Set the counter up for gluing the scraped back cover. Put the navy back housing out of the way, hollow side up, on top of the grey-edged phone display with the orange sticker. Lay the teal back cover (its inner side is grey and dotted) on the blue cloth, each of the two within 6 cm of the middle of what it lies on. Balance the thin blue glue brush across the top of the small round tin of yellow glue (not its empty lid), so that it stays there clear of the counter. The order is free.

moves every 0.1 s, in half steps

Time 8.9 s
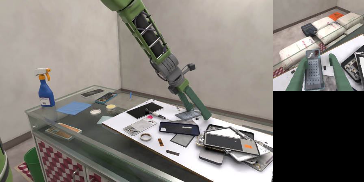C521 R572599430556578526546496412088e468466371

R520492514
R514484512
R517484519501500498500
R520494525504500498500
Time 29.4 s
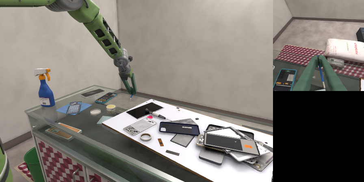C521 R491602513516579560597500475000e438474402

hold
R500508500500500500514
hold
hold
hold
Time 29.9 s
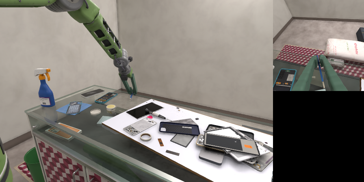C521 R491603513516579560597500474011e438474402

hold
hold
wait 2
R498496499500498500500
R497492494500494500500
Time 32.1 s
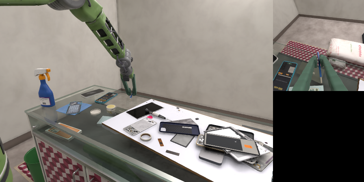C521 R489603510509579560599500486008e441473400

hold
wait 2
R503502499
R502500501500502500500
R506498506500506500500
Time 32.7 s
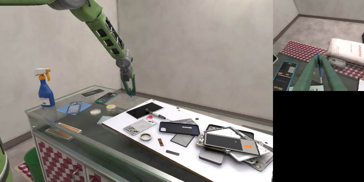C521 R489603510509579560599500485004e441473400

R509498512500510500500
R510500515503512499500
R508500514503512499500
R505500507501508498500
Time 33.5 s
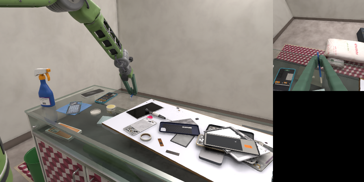C521 R491603513515578560597500476004e439474402

hold
hold
hold
hold
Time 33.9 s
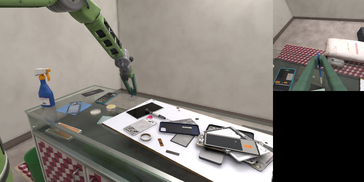C521 R491603513515579560597500476007e439474402

hold
hold
hold
hold
hold
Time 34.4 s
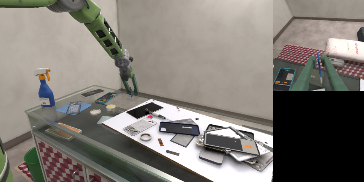C521 R491603513515579560597500476020e439474402

R504498509501500498500
R505494519501502498500
R504496521500504500500
R506498522502506501500
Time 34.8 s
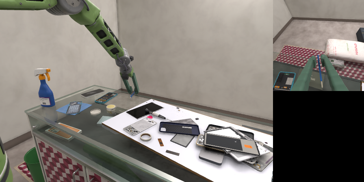C521 R492602516516579560596500474020e438477403

R505502524502508501500
R505504524500510500500
R503502523498510499500
R504502521500508500500
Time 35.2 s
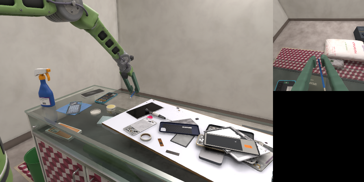C521 R493602521520579558594500467020e436482404

R504508516501506498500
R505512512
hold
R501502503
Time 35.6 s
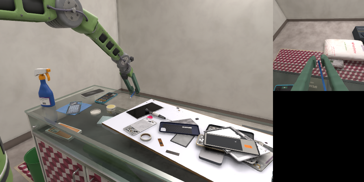C521 R494604523522579558594500465020e435487405

hold
hold
R500500500500500500480
hold
hold
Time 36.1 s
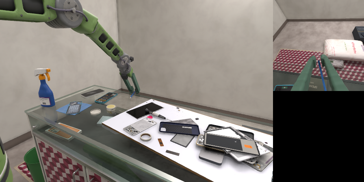C521 R494604523522579558594500465020e435487405

hold
hold
hold
hold
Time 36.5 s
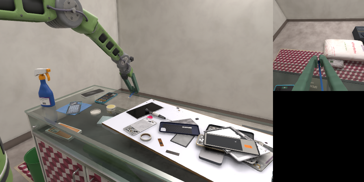C521 R494604523522579558594500465007e435487405

hold
hold
hold
hold
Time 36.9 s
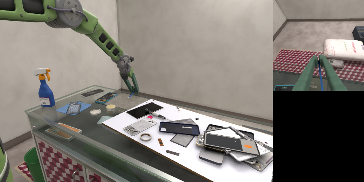C521 R494604523522579558594500465006e435487405

hold
R498484499
R495468493
R481460468494500503500
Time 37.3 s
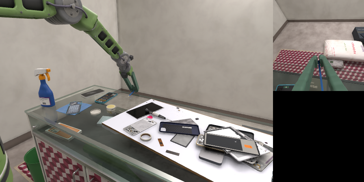C521 R494601523522578558594500465006e435482405

R469466442488500509500
R461476431488498514500
R460488433491492516500
R466496443495490513500
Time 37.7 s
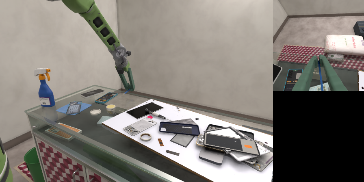C521 R486595510515583554594504467006e435464402

R473502452499492513500
R476504458503492511500
R476502461504492509500
R475502460504494509500
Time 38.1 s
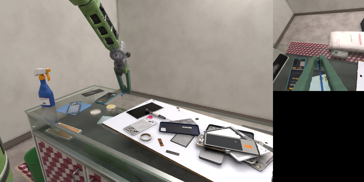C521 R480595500506583556595512473006e438457398

R475502460505496507500
R477502459507496504500
R477504459506496501500
R476502461504498500500
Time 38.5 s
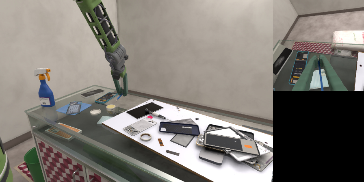C521 R475596491502580560596516476006e440452395

R476502461504498498500
R477502459503498495500
R477504459501500494500
R478502462501500491500
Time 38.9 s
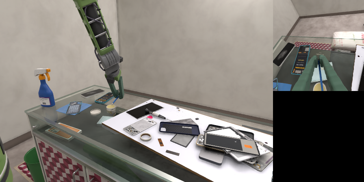C521 R470596482504578562596513477006e439447393

R476502461500498488500
R478504462498498487500
R482504467496498486500
R488502477495500488500
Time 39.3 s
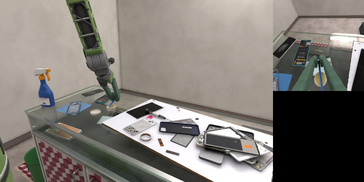C521 R465597474511578561597504478006e436442393

R493500484497500494500
R495500493498500496500
hold
R500502500
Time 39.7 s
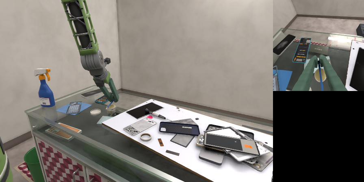C521 R464597472514579560597500477006e434441394

hold
hold
hold
R499506502
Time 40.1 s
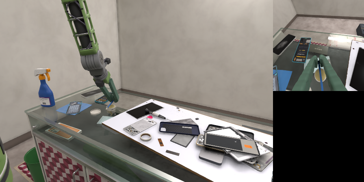C521 R464597472514579560597500477006e434441394

R499512502
R499514502
R498512499
R498508499
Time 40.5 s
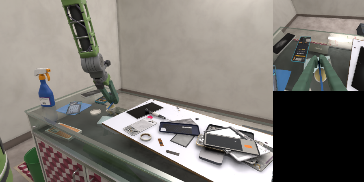C521 R464600472514579560597500478006e434444395

hold
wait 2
R502500501500500500514
hold
hold
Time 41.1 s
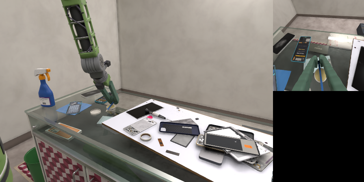C521 R464600472514579560597500477006e434444395

hold
hold
hold
hold
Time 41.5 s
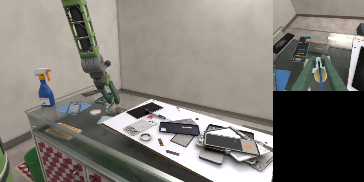C521 R464600472514579560597500477020e434444395

hold
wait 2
R500482500501500498540
R502462497503500499540
R512442486501506503540
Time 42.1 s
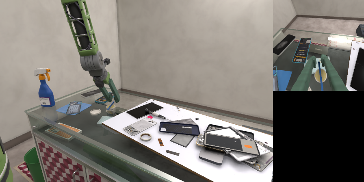C521 R464596472515578561597499477020e434441394

R528436475498514508540
R544458461496522511540
R557486450492528514540
R562500448491532516540
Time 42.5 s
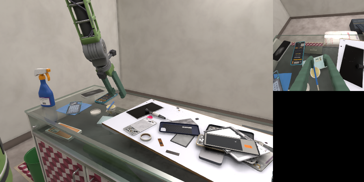C521 R473587464518581556592506462045e435431386

R562504446489534515540
R562504446489534512535
R563502447490534510500
R563502447491534508500
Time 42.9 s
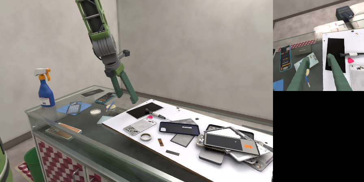C521 R487588451522587545578512439080e440430381

R563502447489534507500
R564502445490536506500
R563502447491536504500
R563502447490536501500
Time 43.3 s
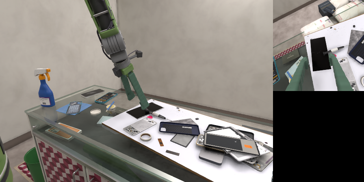C521 R500588439528590533559511420088e444430378

R566500446491536499500
R568498447493536496500
R566498446492536493500
R567498449493536492500
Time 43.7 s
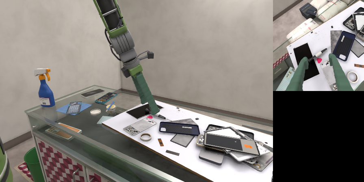C521 R514589426535592519535506406088e447431376

R565502448494536490500
R563502447494536490500
R561500450495536488500
R561500450496534486500
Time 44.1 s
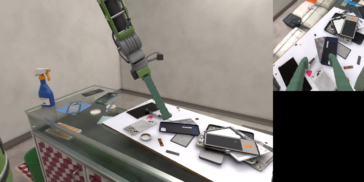C521 R528589414545589505508501400088e451435375

R561502447497534485500
R557500450498532483500
R550502457500528484500
R539500469501520487500
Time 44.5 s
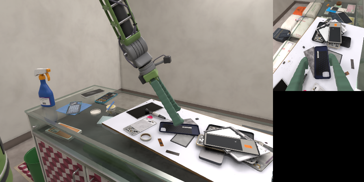C521 R541589403554584492484501401088e455440375

R525502477499514490500
R511500488
hold
hold
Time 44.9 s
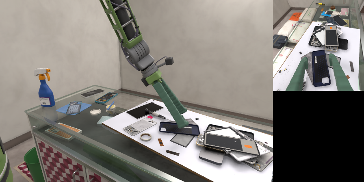C521 R544590400557582489478502402088e456442375

hold
R500514500
R502528501499500502500
R502538501
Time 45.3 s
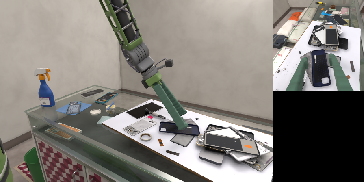C521 R544593400556582488478501402088e456445376

R500540500499500502500
R500534500
R502524501
R500514500
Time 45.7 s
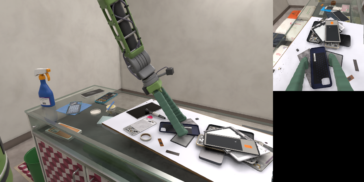C521 R545600400556582488478500402089e458450377

R498506499499500502500
hold
R498506499500500500500
hold
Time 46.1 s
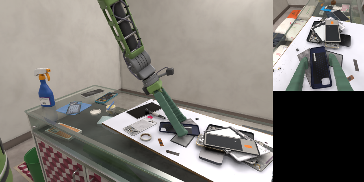C521 R545600400555582487478500403089e458451377

hold
R498506499500500500483
hold
hold
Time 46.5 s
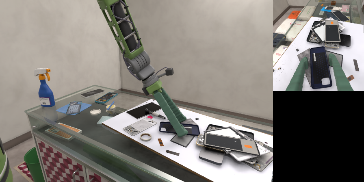C521 R545600400556582487478500403089e458451377

hold
R500506500
hold
hold
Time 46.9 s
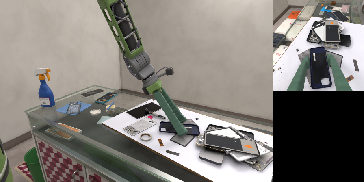C521 R545600400556582487478500403074e458451377

hold
R500488500500500500497
R502468497
R514442487502502497500
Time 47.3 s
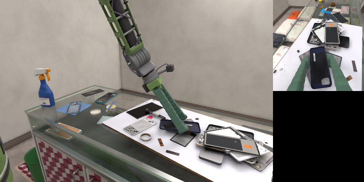C521 R545595399556582487478500403074e458448376

R529432473502506497500
R551454451501510498500
R572482435498512499500
R582498427498512499500
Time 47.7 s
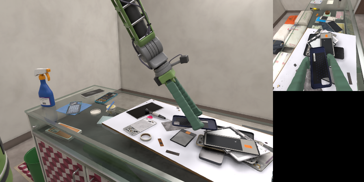C521 R558586387556581484470501404074e461443369

R583502425498512499500
R581502424498512496500
R578506430498512496500
R565514443499510497500
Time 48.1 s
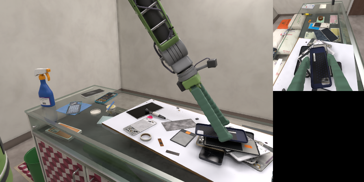C521 R575588371555581477462500408074e469450360

R548524456499506497500
R525528477498502499500
R507524495
R502512501
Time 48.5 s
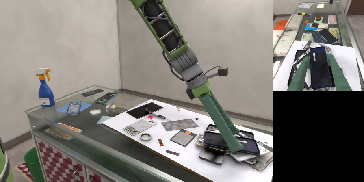C521 R580593367554581476460500408074e473458358

R500504500
hold
hold
R500502500500500500514
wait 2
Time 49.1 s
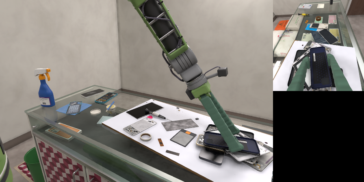C521 R580593367555580476460500408074e473458358

hold
hold
hold
hold
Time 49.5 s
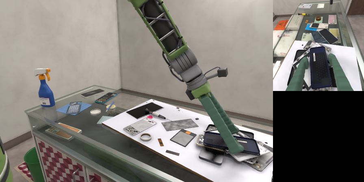C521 R580593367555580476460500408088e473458358

hold
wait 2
R500488500
R499472502501500498500
R496452502
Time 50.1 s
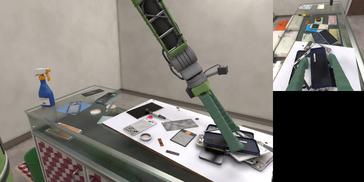C521 R580590367555580476460500408088e473456357

R494436503501500498500
R488424505501500498500
R483418506501498498500
R482424508501498498500
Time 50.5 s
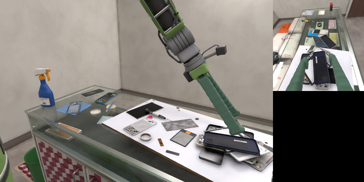C521 R578574368557579478461502408088e468442356

R484436507501498498500
R488456505
R492472502500500500500
R496486502
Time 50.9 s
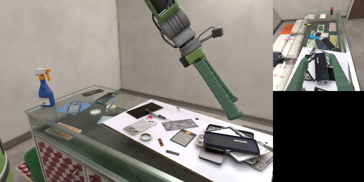C521 R575563369559578479462504407088e463433355

hold
hold
hold
hold
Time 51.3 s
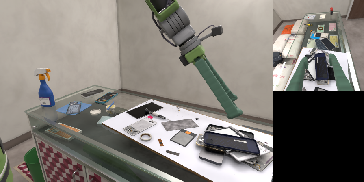C521 R575563370558579479462504407088e463433355

hold
hold
hold
hold
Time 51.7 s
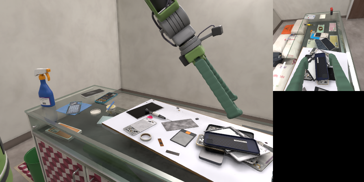C521 R575563369558579479462504407088e463433355

hold
hold
hold
hold
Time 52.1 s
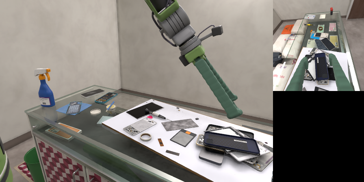C521 R575563369558579479462504407088e463433355

done
